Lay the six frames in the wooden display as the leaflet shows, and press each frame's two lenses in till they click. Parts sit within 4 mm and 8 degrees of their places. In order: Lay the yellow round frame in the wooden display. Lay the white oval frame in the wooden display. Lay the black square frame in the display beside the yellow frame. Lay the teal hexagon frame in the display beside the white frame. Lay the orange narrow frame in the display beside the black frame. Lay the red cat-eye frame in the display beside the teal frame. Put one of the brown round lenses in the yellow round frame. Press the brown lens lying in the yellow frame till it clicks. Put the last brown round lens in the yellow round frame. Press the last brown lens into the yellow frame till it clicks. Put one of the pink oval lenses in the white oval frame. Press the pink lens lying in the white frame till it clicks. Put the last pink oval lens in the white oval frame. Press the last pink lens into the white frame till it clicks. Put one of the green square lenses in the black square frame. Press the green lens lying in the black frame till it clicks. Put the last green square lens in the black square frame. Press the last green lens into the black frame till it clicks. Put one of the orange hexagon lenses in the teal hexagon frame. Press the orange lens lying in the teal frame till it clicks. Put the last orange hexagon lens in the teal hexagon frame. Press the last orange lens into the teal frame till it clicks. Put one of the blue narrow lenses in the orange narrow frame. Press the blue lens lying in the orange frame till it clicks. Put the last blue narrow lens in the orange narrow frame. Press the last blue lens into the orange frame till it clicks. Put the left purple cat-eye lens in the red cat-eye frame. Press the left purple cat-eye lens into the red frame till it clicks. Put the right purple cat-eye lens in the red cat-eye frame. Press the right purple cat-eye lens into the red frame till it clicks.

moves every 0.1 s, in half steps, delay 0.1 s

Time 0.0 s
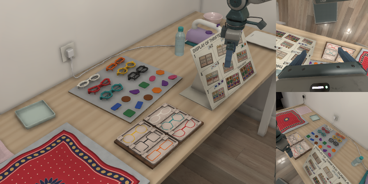C536 R581655515500600501463501407110e646564465

hold
R500494500
R500482500e500482500
R500464500e500464500
R500450500e502452499
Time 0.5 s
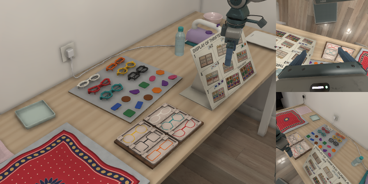C536 R581651515500600501463501407110e646561464

R500446500e503454498
R500448500e502456499
R500456500e500456500
R500464500e498456501
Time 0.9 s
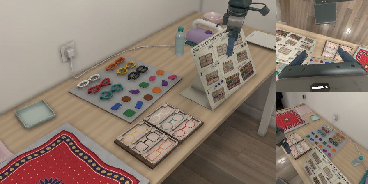C536 R581640515500600501463501407110e647552464

R500478500e495462503
hold
hold
hold
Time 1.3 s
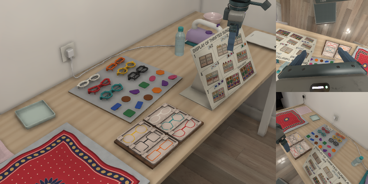C536 R581638515500600501463501407110e646547465

hold
hold
B502500500
B510500500
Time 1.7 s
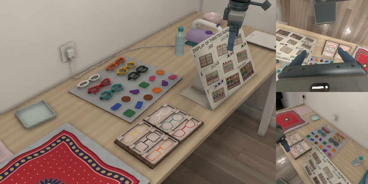C536 R581638515500600501463501407110e646547465

B520500499
B532500498
B542500498
B551500497
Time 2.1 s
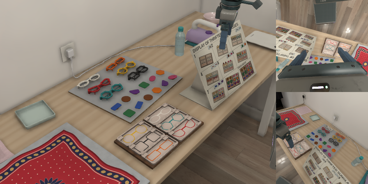C536 R571638519500600501463501407110e635547469

B558500497
R498500501 B565500496
B569500496
B572500496
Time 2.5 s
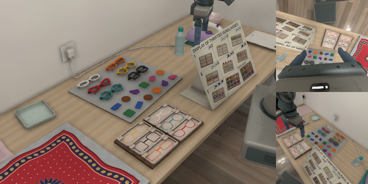C536 R547638530500600501462501408110e611547479

B572500496
B571500496
B567500496
B563500497
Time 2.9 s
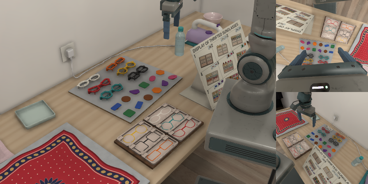C536 R521638542500600501461501408110e585547490

B557500497
B549500497
B539500498
B529500499
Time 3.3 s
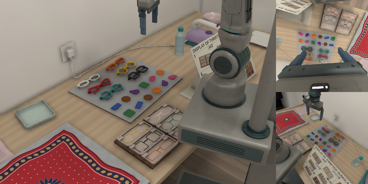C536 R502638551500600501460501408110e566547499

B518500500
hold
hold
hold
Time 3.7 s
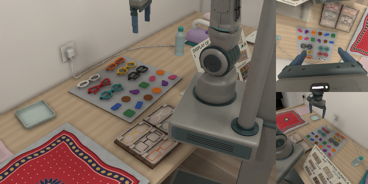C536 R498638553500600501460501408110e562547501

hold
hold
hold
R500500500500500500460
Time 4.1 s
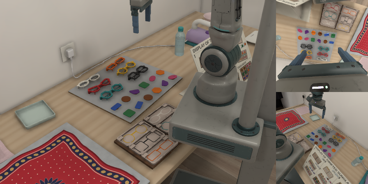C536 R499638553500600501460501408110e562547500

R498506504500500500460
R496514512500500500460
R492534530500502500500
R484558550500504500500
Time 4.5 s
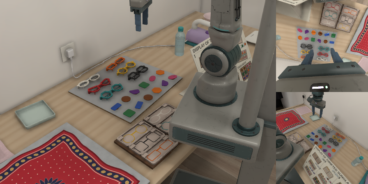C536 R498641555500600501460501408058e559547503

R475582569500506500500
R471596581500508500500
R470600587500508500500
R471602588501506502500
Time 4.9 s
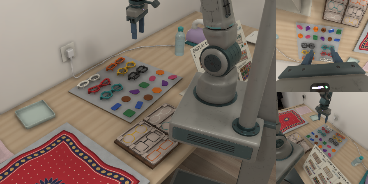C536 R492659571501600500455500410058e543552518

R469604589501506502500
R469604589501508502500
R469604589501508502500
R469602589503506501500
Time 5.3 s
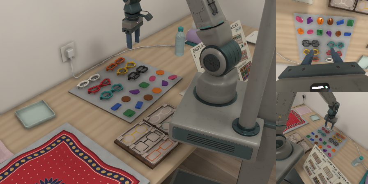C536 R487680589500600500451500413058e527565536

R469602589503506501500
R468604588501506502500
R468606588501506502500
R469606585501506502500
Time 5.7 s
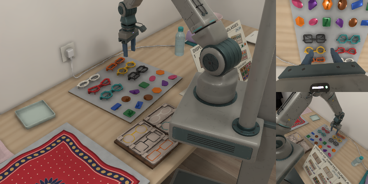C536 R481702607500600500448500415058e517584553

R472600575501506502500
R476590563501506502500
R482570544
R489550527
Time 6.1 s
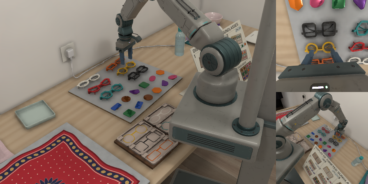C536 R476720620500600500444500417058e512604564

R495528513
R498512504
R498502501
hold
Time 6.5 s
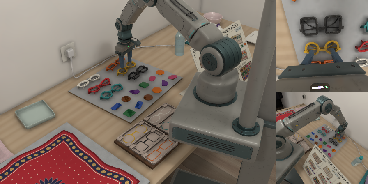C536 R476724622500600500444500417058e511608566

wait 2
R502504499
R503508498
R505516497
R503518498
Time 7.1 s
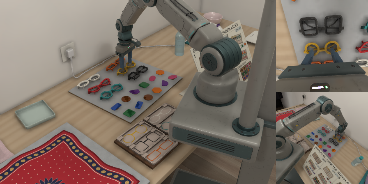C536 R476726622500600500444500417058e511608566

R503520498
R502516499
R500510500
hold
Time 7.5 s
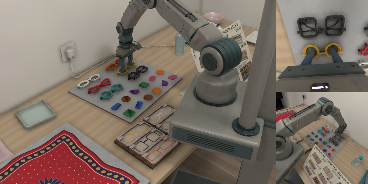C536 R477729621500600500444500417058e511610567

R500500500
R500500500500500500460
R501500502500500500460
R500500500500500500460
